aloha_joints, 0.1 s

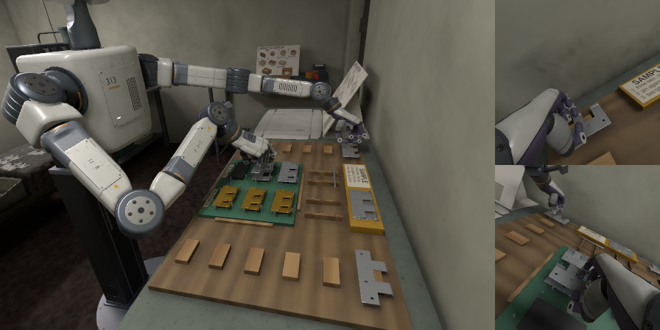R joints 44 14 -59 112 17 -89 70, 507 63 901, 3 28 -96, 100 5 5, 13, tips 17 28 106, 17 67 108, 6 45 63, -10 42 56, -22 42 51. L joints 76 28 -78 37 91 -42 2, 802 273 890, 5 -24 -97, -100 7 -7, 4, tips 18 -33 107, 18 -61 108, 7 -43 74, -10 -40 66, -21 -39 60. Torso joints 677. Base. Camera 669 -704 1296, -23 86 -45, 97 22 -6
[1.330, 0.489, -1.363, 0.640, 1.587, -0.726, 0.039, 0.04, 0.018, -0.033, 0.107, 0.018, -0.061, 0.108, 0.007, -0.043, 0.074, -0.010, -0.040, 0.066, -0.021, -0.039, 0.060, 0.769, 0.238, -1.033, 1.951, 0.298, -1.550, 1.225, 0.14, 0.017, 0.028, 0.106, 0.017, 0.067, 0.108, 0.006, 0.045, 0.063, -0.010, 0.042, 0.056, -0.022, 0.042, 0.051, 0.677, 0.000, 0.000, 0.000]

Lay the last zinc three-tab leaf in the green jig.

[1.326, 0.486, -1.361, 0.634, 1.589, -0.724, 0.033, 0.15, 0.017, -0.021, 0.107, 0.017, -0.072, 0.107, 0.007, -0.043, 0.074, -0.010, -0.040, 0.066, -0.021, -0.039, 0.059, 0.771, 0.227, -1.043, 1.939, 0.289, -1.552, 1.225, 0.00, 0.018, 0.036, 0.103, 0.018, 0.060, 0.104, 0.006, 0.045, 0.063, -0.011, 0.043, 0.055, -0.021, 0.041, 0.052, 0.677, 0.000, 0.000, 0.000]
